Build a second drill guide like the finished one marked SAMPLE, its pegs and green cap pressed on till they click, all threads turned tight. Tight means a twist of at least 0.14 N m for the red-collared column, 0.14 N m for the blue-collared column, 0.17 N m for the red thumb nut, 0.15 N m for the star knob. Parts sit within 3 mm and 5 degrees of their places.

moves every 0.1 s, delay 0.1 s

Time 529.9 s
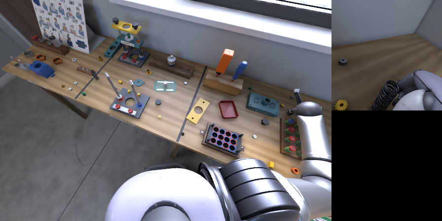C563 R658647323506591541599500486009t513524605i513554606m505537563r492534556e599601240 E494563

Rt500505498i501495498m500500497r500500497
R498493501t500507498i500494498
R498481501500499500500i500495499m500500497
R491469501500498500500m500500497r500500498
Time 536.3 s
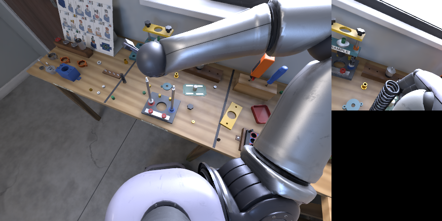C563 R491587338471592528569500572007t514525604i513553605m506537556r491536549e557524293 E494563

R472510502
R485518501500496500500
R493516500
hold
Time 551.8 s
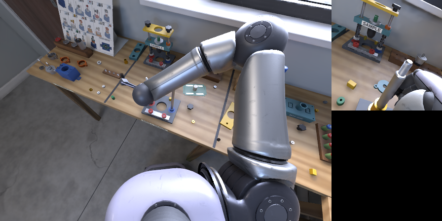C563 R479621339467591525561500579007t513525604i513552605m505537555r492535549e542541308 E494563

Rt501506499i500496499r500501499
Rt500502500i500499500r500500499
Rt500499500i500501500r500499500
Rt500498500i500502500r500499501
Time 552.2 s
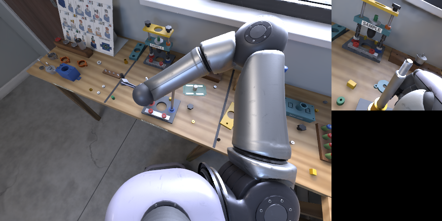C563 R479621339467591525561500579007t513525605i513553605m505537555r492535548e542541308 E494563

R499500500t500497500i500503500r500500501
Rt500496500i500505500
Rt500490500i500511500m500500502r500500503
Rm500499505r500499504
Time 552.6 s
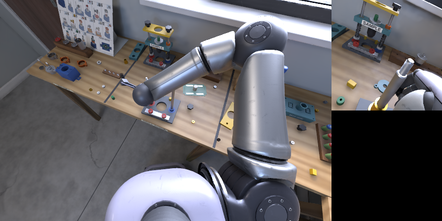C563 R479621339467591525561500579013t513521605i513557605m505537555r492535549e542541308 E494563

Rm500500505r500499505
Rm500500505
Rr500500502
Rr500500501
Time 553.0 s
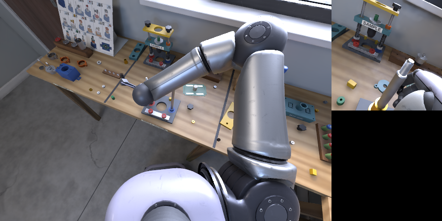C563 R479621339467591525561500579025t513513605i513565605m505536561r492534554e542541308 E494563

R500497499m500500501r500500501
R504488496
R508476493
R513467492
R516465495500501500500
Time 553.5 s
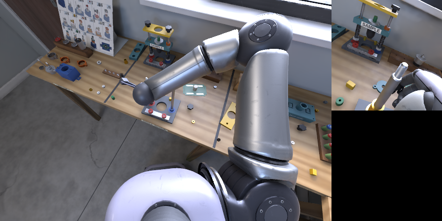C563 R480618338467591525561501579025t513513605i513565605m505536562r492534555e544539307 E494563

R521471505
R525481517
R533492533500501500500
R538502546500501499500e533511496
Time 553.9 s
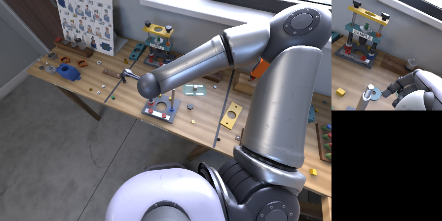C563 R487609339467591525562501579025t513513605i513565605m505536562r492534555e552534303 E494563

R541507552500502499500e530516498
R538510550
R527507536
hold
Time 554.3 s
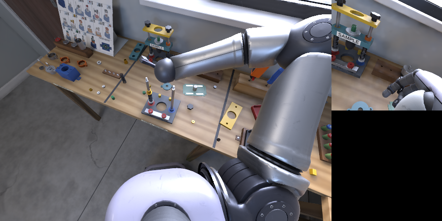C563 R498610354468591525563501578025t513513605i513565605m505536562r492534555e561538301 E494563

R505501507
hold
hold
hold
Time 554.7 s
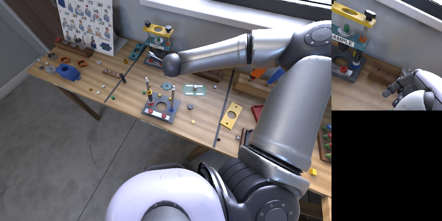C563 R503612359468591526563500578025t513513605i513565605m505536562r492534555e564539301 E494563

B500501500
B501505498
B502511495
B503518493
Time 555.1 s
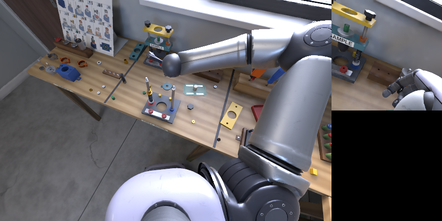C563 R502612359468591526563500578025t513513605i513565605m505536562r492534555e563539301 E494563

B504525491
B505530488
B505535486
B506541484
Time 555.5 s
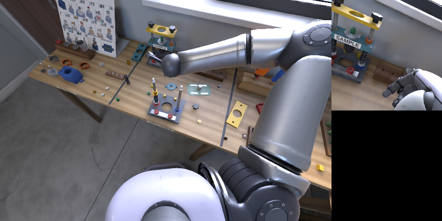C563 R502612359468591526563500578025t513513605i513565605m505536562r492534555e564539302 E494563

B508546482
R498499499 B509551480
B509555479
B510559477
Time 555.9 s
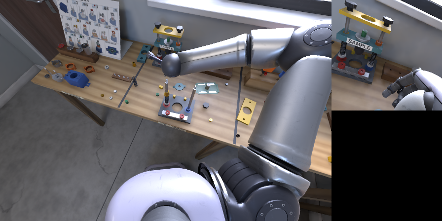C563 R502612359468591526563500578025t513513605i513565605m505536562r492534555e565539302 E494563

B511562476
B511565475
B512567474
B512570472
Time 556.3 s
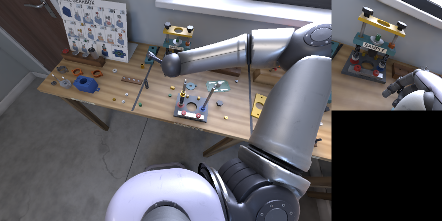C563 R502612359468591526563500578025t513513605i513565605m505536562r492534555e566539302 E494563

B513572472
B513573471
B513573471
B513573471
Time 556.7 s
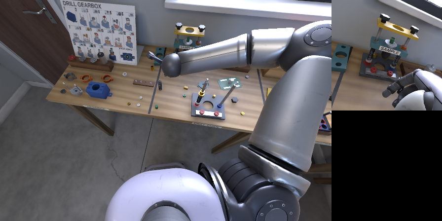C563 R502611359468591526563500578025t513513605i513565605m505536562r492534555e567539302 E494563

B513572472
B512571472
B512570473
B512568473
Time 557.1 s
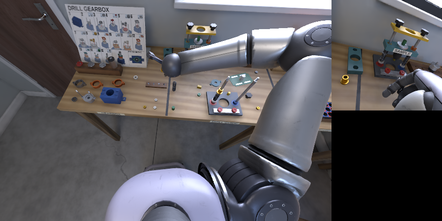C563 R503612359468591526563500577025t513513605i513565605m505536562r492534555e567539302 E494563

B512566474
B511563475
B510559477
B509555479
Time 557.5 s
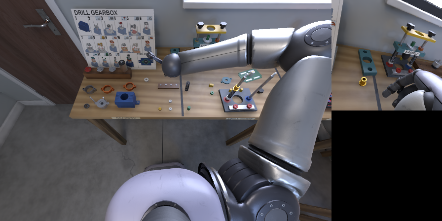C563 R503612359468591526563500577025t513513605i513565605m505536562r492534555e566539302 E494563

B508551480
B508546482
B507541484
B506536486
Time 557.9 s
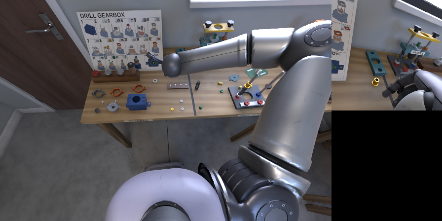C563 R503611359468591526563500577025t513513605i513565605m505536562r492534555e566539302 E494563

B505531488
B504525490
B503518493
B502512495
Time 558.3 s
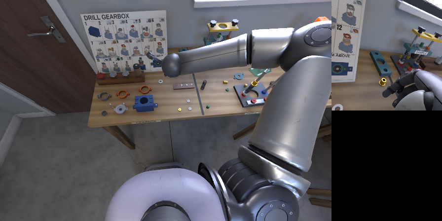C563 R503612359468591526563500577025t513513605i513565605m505536562r492534555e565539301 E494563

B501506498
hold
hold
hold
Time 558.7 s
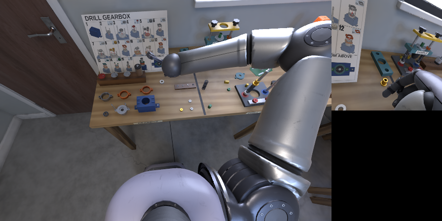C563 R503612359468591526563500577025t513513605i513565605m505536562r492534555e564539301 E494563

hold
hold
R497508505
R496519511
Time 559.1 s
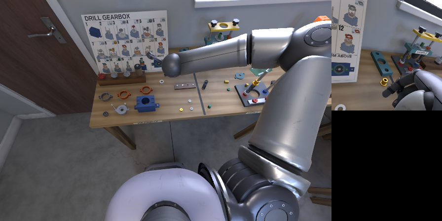C563 R503612359468591526563500577025t513513605i513565605m505536562r492534555e564539301 E494563

R494533519
R491543525
R489551528
R487553528
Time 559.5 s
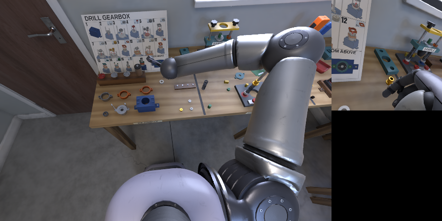C563 R501622365468591525563500577025t513513605i513565605m505536562r492534555e559544305 E494563

R486547522
R486538515501499500500
R490524507
hold
